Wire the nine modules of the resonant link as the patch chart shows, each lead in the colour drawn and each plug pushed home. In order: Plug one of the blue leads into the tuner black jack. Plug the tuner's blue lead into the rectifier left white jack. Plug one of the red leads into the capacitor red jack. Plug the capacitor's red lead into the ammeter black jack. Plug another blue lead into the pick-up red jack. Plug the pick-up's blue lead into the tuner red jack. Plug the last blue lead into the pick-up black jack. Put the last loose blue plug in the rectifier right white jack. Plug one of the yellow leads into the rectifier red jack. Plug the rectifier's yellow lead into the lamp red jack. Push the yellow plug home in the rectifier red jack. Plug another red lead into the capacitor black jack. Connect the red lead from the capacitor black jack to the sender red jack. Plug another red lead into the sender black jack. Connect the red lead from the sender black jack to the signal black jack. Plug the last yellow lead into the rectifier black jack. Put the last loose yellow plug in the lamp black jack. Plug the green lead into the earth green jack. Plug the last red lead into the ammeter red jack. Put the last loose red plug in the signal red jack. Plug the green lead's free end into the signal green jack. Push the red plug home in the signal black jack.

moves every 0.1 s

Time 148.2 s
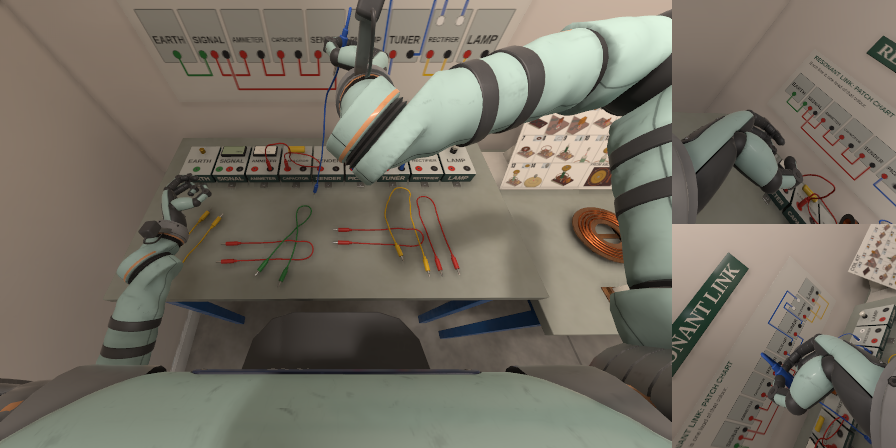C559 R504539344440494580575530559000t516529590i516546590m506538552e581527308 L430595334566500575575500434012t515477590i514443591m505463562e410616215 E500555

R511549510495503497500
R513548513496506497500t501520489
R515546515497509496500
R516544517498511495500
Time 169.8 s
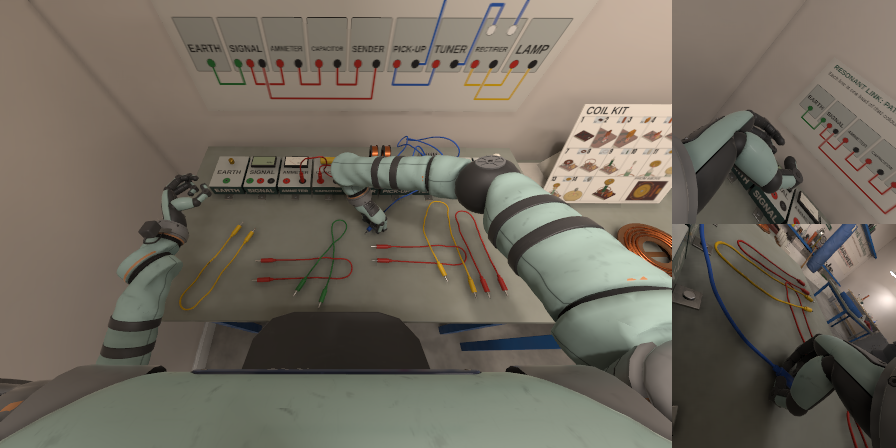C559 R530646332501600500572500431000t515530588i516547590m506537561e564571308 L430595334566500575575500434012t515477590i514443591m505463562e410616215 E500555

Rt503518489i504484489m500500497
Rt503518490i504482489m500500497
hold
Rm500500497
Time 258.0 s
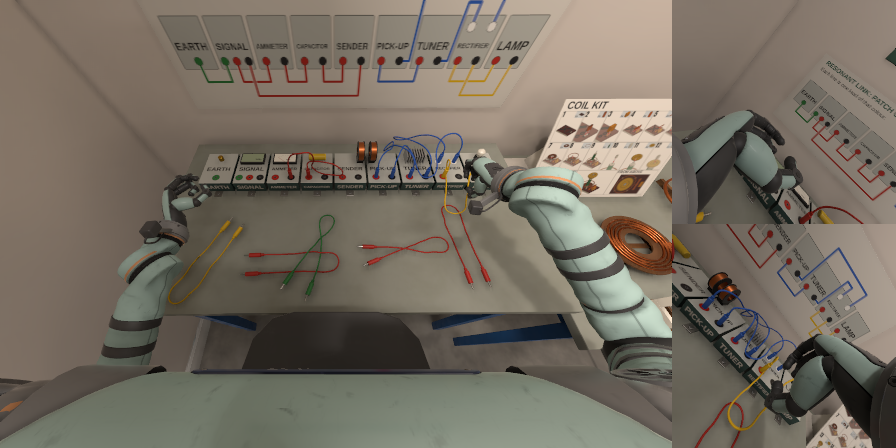C559 R581606339506596529497472596012t515522590i514556592m505537562e618598247 L430595334566500575575501434012t515477590i514443591m505463562e410616216 E500555

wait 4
R499498499
hold
hold
hold
R497500499499497499500
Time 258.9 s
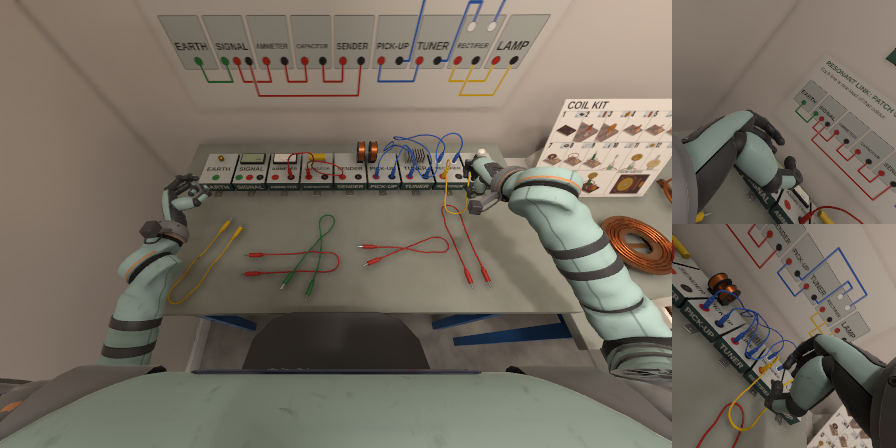C559 R581606339506596528497472596012t515522590i514556592m505537562e618598247 L430595334566500575575500434012t515477590i514443591m505463562e410616216 E500555

R488506499495492497500e498500508
R476514499491484494500e494502516
R464521497487474490500e492501524
R453525493484463487500e490499532
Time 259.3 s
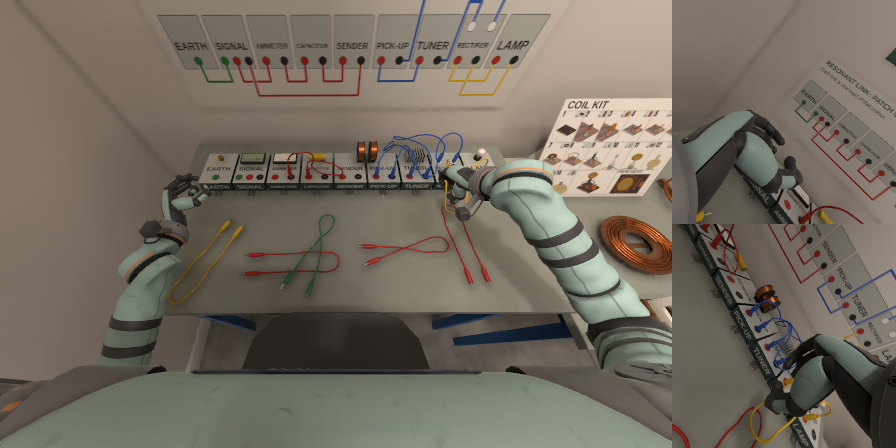C559 R569614338511598515464490593012t515522590i514556592m505537562e616598253 L430595334566500575575500434012t515477590i514443591m505463562e410616216 E500555

R446526488482452485500e486496539
R442524482482443484500e483492544
R443520477484435485500
R448516473486429488500
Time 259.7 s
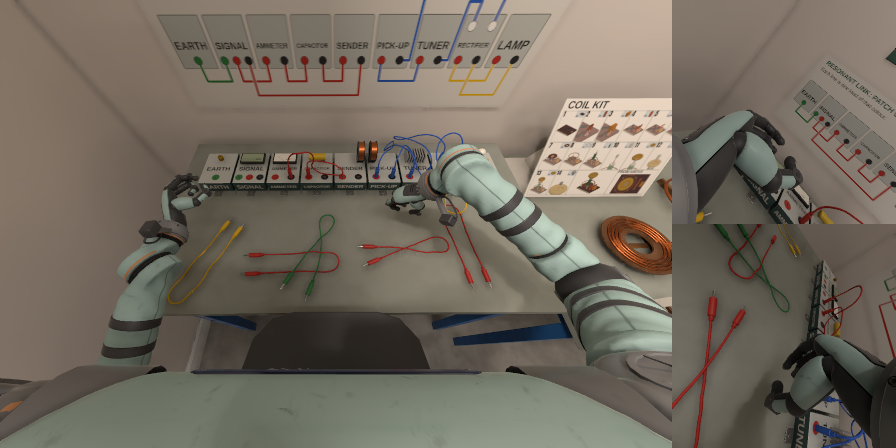C559 R545625329526596508407523528012t515522590i514556592m505537562e609595272 L430595334566500575575500434012t515477590i514443591m505463562e410616215 E500555

R456511472486426492500e476478547
R465505473487427496500e475472546
R474501476487431500500e474470542
R483498480486438503500e475470536
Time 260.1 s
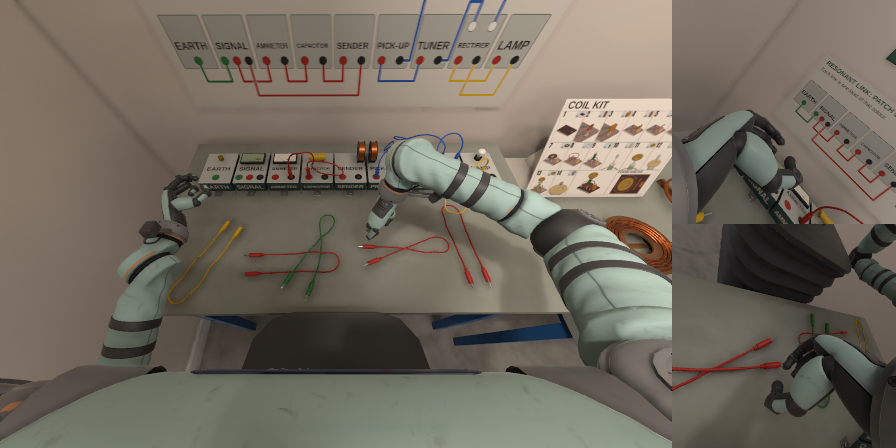C559 R530627319518597515434523428012t515522590i514556592m505537562e598584291 L430595334566500575575500434012t515477590i514443591m505463562e410616215 E500555

R489494484486447505500e476470530
R494492489487456506500e479472524
R497492492489466507500e483476519
R498493495491476506500e487481513
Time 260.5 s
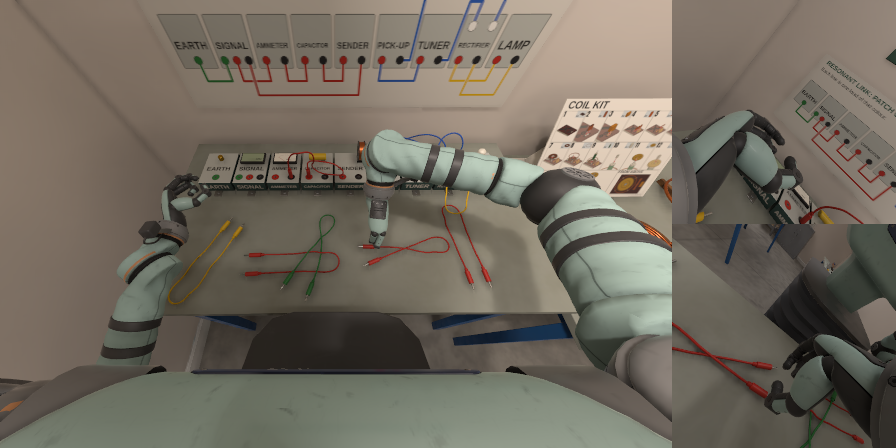C559 R527625314504600505483506402012t515522590i514556592m505537562e590572302 L430595334566500575575500434012t515477590i514443591m505463562e410616215 E500555

R500494498494485504500e491488508
R500496499497494502500e495494504
hold
hold
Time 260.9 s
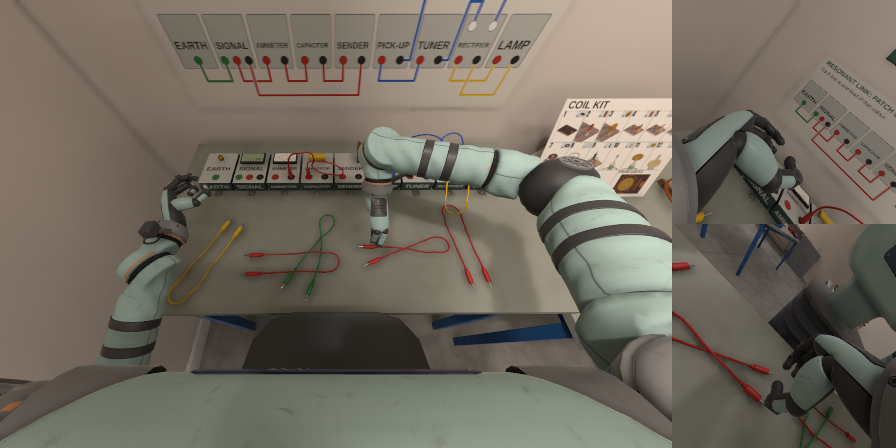C559 R527624314500600500496500400012t515522590i514556592m505537562e587568304 L430595334566500575575500434012t515477590i514443591m505463562e410616215 E500555

R501499498
hold
R501500499
R500506499
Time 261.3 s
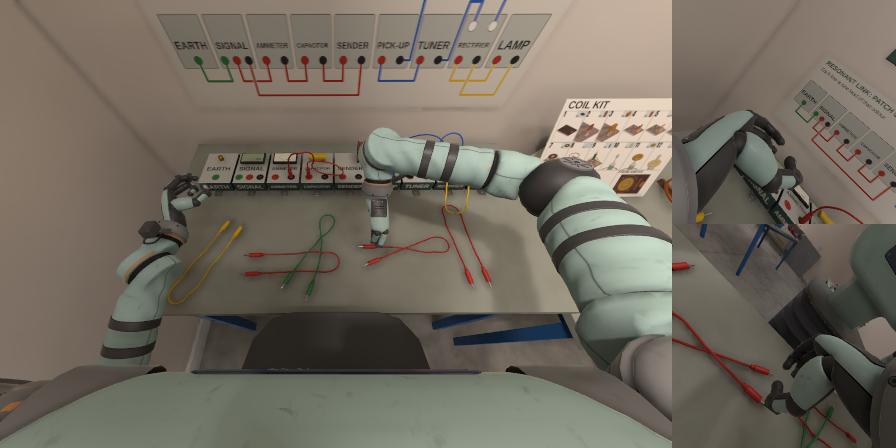C559 R527625314500600500496500400012t515522590i514556592m505537562e588569304 L430595334566500575575500434012t515477590i514443591m505463562e410616215 E500555

R500514499
R500522499
R501527499
R500528499
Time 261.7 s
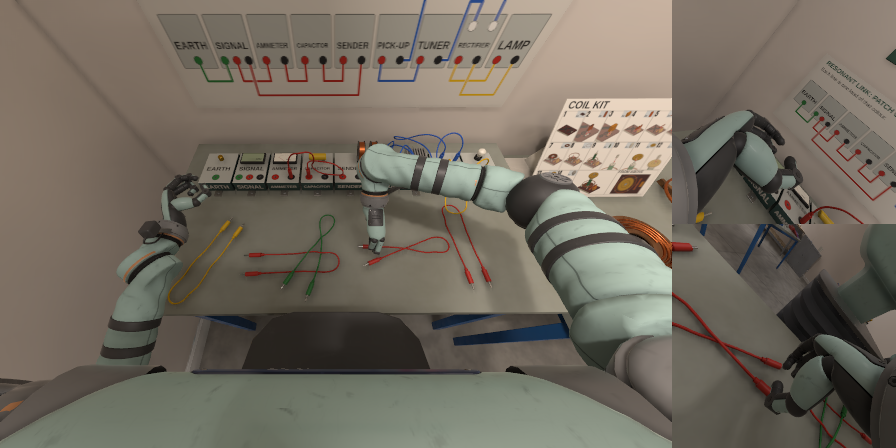C559 R527635314500600499496499400012t515522590i514556592m505537562e586575302 L430595334566500575575500434012t515477590i514443591m505463562e410616215 E500555

R500526499501500499500
R500521499
R501516499
R501510499
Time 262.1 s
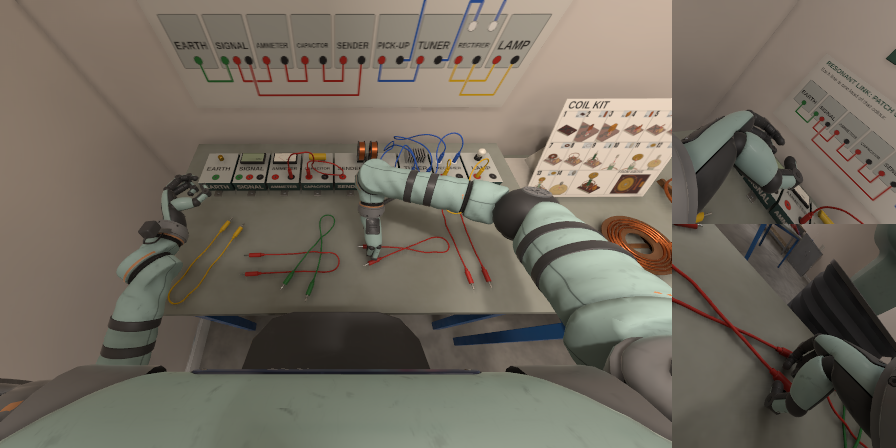C559 R527645314501600500496500400012t515522590i514556592m505537562e583581300 L430595334566500575575500434012t515477590i514443591m505463562e410616215 E500555

R501506499
hold
Rt499500500
Rt499503500i500498501
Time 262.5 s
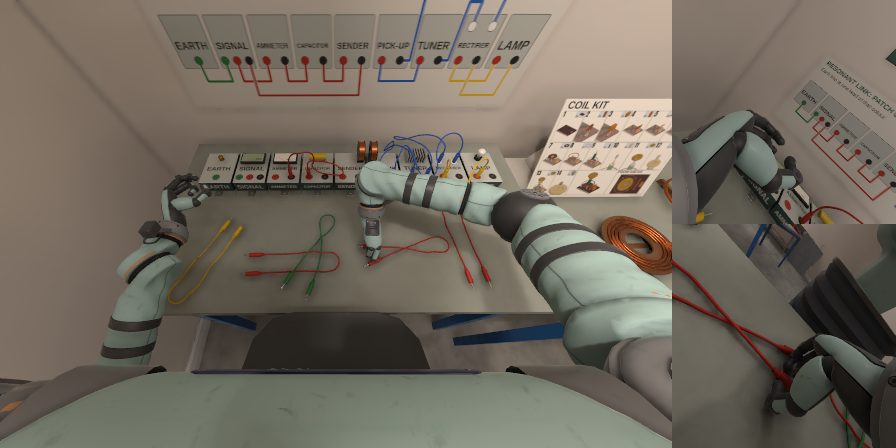C559 R527646314501600500496500400011t515522590i514556591m505537562e583582300 L430595334566500575575500434012t515477590i514443591m505463562e410616216 E500555

Rt500504500i501496501
Rt500504500
Ri500496501
Rt500502500i500496501
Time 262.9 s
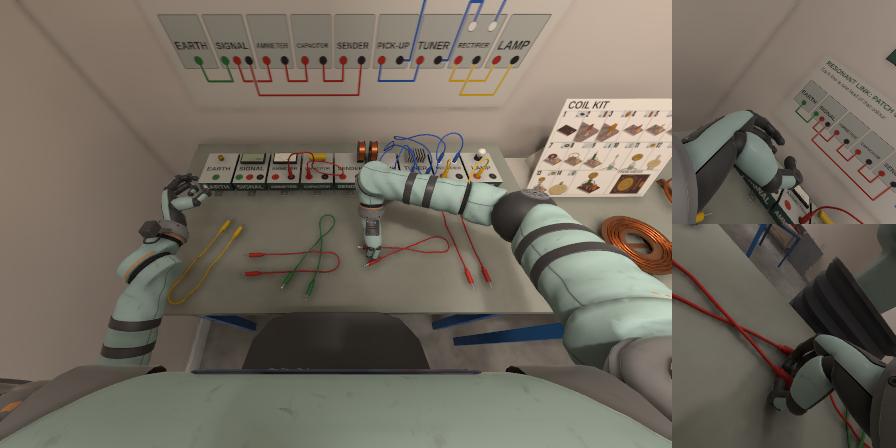C559 R527646314501600500496500400005t514526590i515551591m505537562e583582300 L430595334566500575575500434012t515477590i514443591m505463562e410616216 E500555

Rt500502500i500496501
Rt500502500i500496501
Rt500500501i500500501
Rt501506496i501493496m500500499
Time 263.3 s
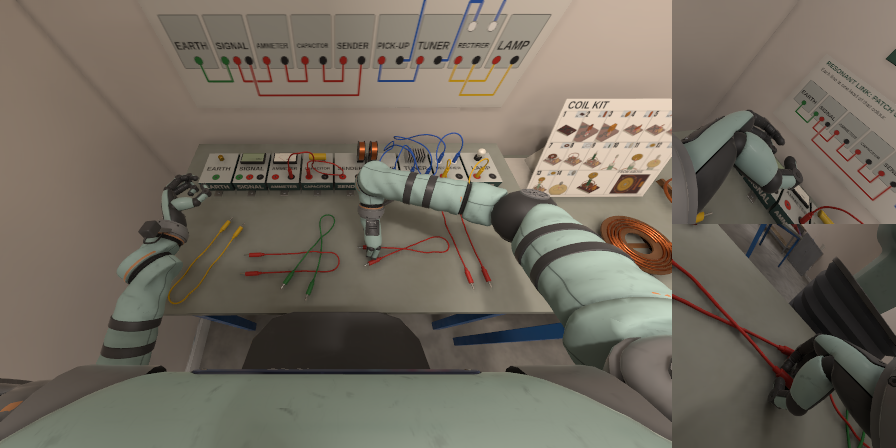C559 R527646314501600500496500400003t515528590i515549591m505537562e583582300 L430595334566500575575500434012t515477590i514443591m505463562e410616216 E500555

Rt502515491i503486491m500500497
Rt503520487i504482487
Rt503518489i504483489m500500497
Rt503519489i504482488m500500497
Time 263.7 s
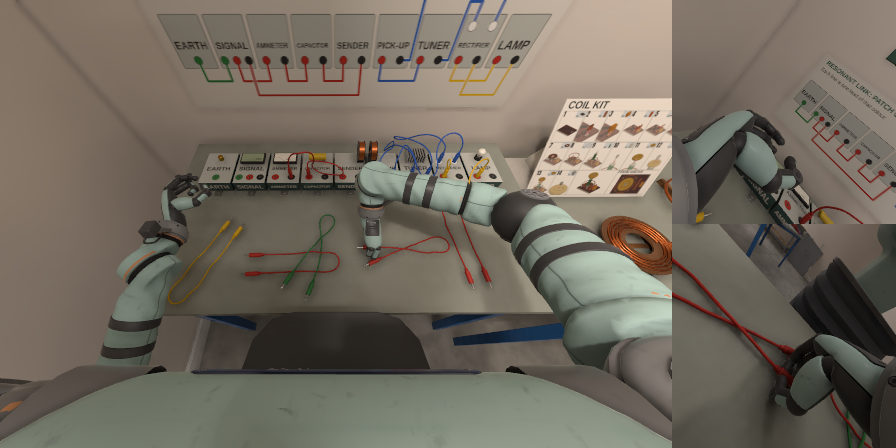C559 R527646314501600500496500400000t515530588i516547590m505537559e583582300 L430595334566500575575500434012t515477590i514443591m505463562e410616215 E500555

Rt503518490
Rm500500497
hold
R500499500
R500494500m500500498
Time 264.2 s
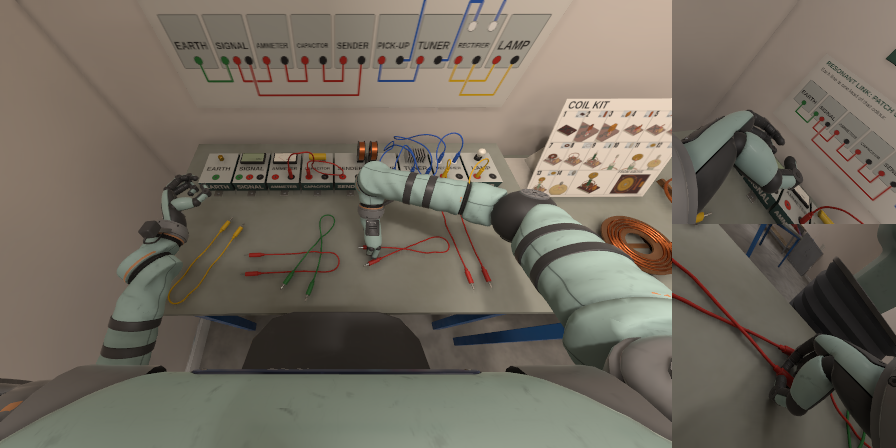C559 R527646314501600500496500400000t515530589i516547590m506537555e582582300 L430595334566500575575500434012t515477590i514443591m505463562e410616215 E500555

R500487499
R501478499
R501471500501499500500m500501499
R499469501503496499500
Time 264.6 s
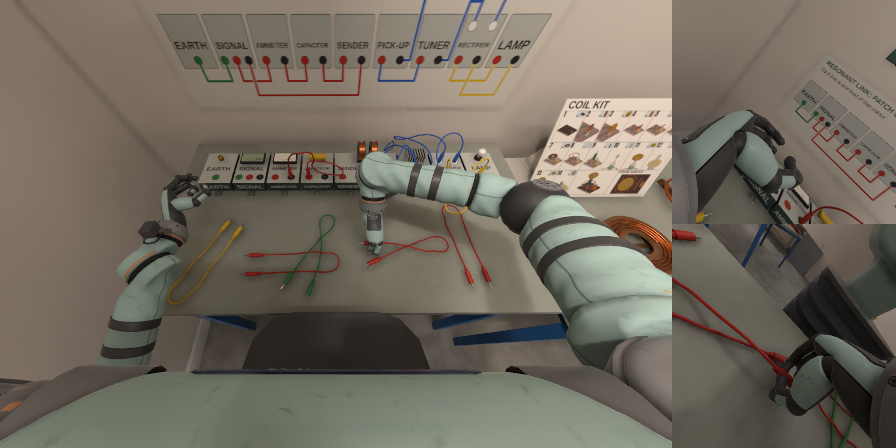C559 R527637314501600501497501400000t515530589i516547590m506537554e585577302 L430595334566500575575500434012t515477590i514443591m505463562e410616215 E500555

R498470503506493497500
R497471505509490496500
R497473506510488495500
R497473506511487495500
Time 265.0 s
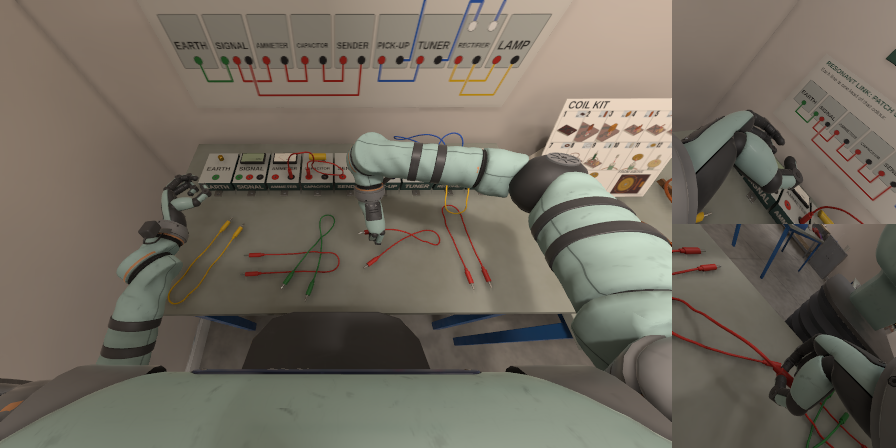C559 R526625317505599514511514402000t515530589i516547590m506538553e583567306 L430595334566500575575500434012t515477590i514443591m505463562e410616215 E500555

R497473507511487495500
R497474507511487495500
R496474506512487495500
R496474506512487495500
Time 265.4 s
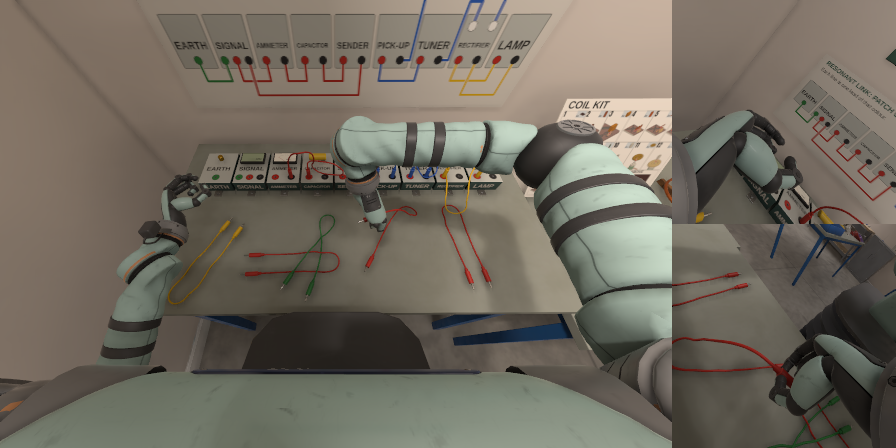C559 R524613321508594533532529410000t515530589i516547590m506538553e579556310 L430595334566500575575500434012t515477590i514443591m505463562e410616215 E500555

R497475507512487495500
R495478508512487495500
R493482509511487494500e487488503
R491486510511487494500
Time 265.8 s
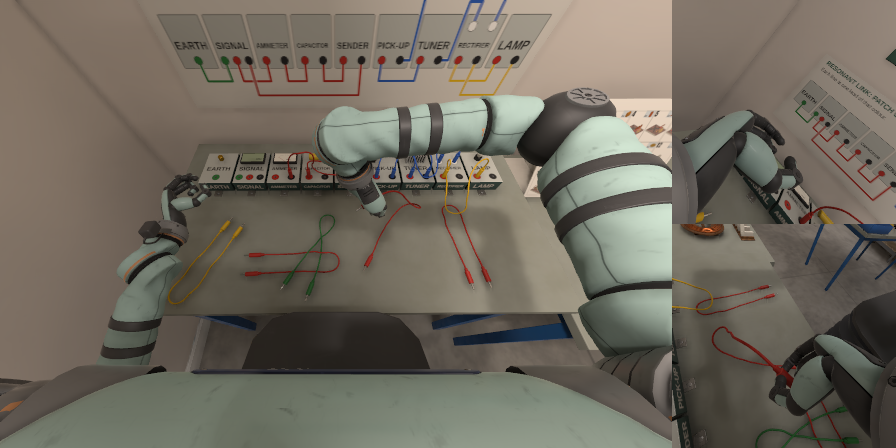C559 R522604326507586550552540425000t515530589i516547590m506538553e574548312 L430595334566500575575500434012t515477590i514443591m505463562e410616215 E500555

R491488511512487495500
R490488511512487495500
R490488511512487495500
R490489511512487495500
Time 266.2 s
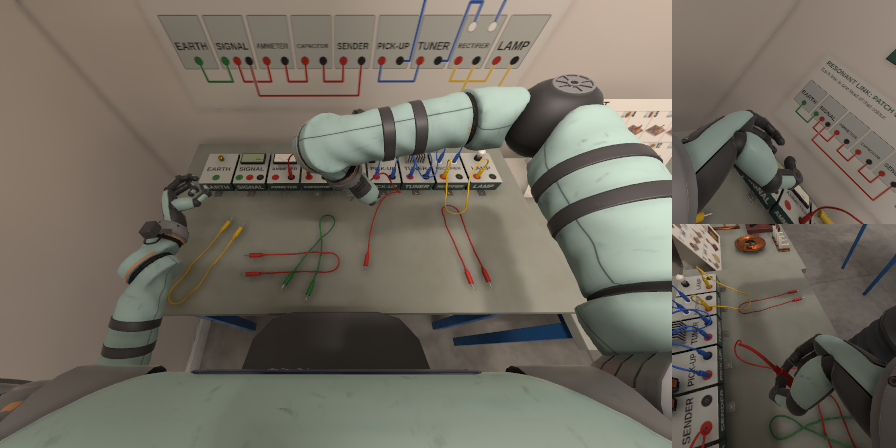C559 R517599332502575566569547445000t515530589i516547590m506538553e568544313 L430595334566500575575500434012t515477590i514443591m505463562e410616215 E500555

R491489511512487495500
R491490512512486496500e491495501
R490493514512486496500e492498500
R490498516512487495500e493508500
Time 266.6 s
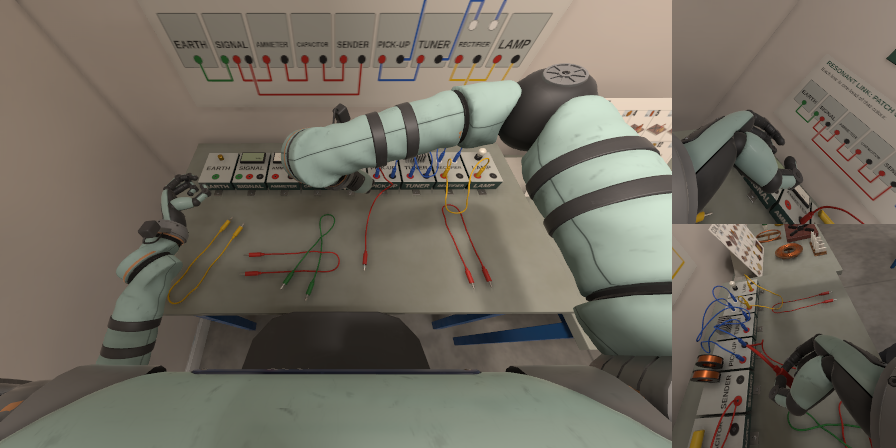C559 R512595338492563577582549469000t515530589i516547590m506538553e564542313 L430595334566500575575500434012t515477590i514443591m505463562e410616215 E500555

R491500515511488495500e494511500
R495502508507493498500e497508501
R499499502e499503500
hold
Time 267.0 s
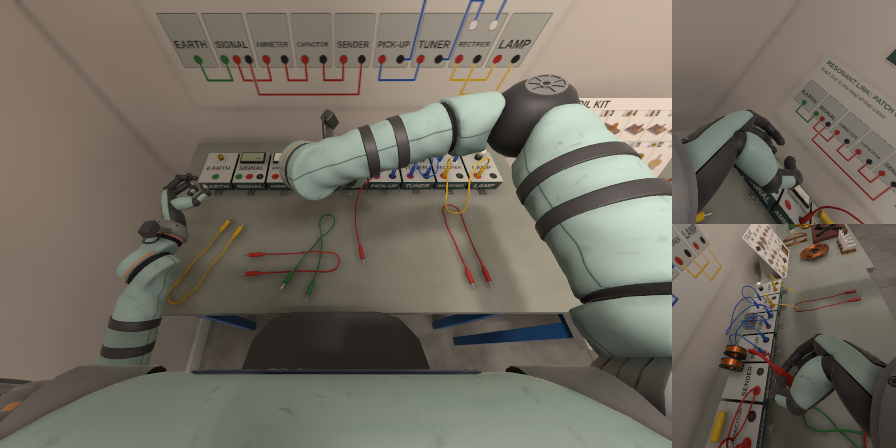C559 R509595343486555582586547483000t515530589i516547590m506538553e563545313 L430595333566500575575500434012t515477590i514443591m505463562e410616215 E500555

hold
R501500498500500500500
hold
hold
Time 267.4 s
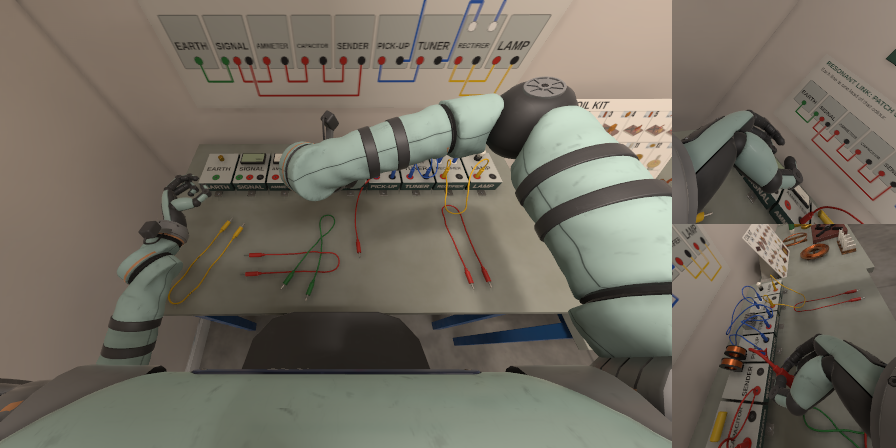C559 R509596343486555582586547483000t515530589i516547590m506538553e563545313 L430595334566500575575500434012t515477590i514443591m505463562e410616215 E500555

R502500499
hold
Ri504482486
hold
